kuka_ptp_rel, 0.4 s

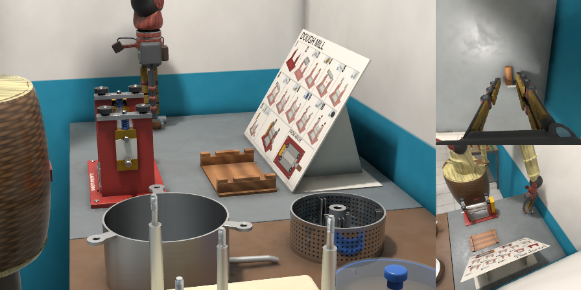R joints -38 29 35 85 0 31 43, 490 355 57, 0 0 -100, 9 100 0, 38. Torso joints 262. Camera 126 -1412 523, 28 91 -30, 95 -30 -1

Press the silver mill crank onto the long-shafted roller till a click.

PTP_REL {A1 0.00, A2 2.32, A3 1.01, A4 -1.12, A5 0.05, A6 -2.68, A7 0.45}
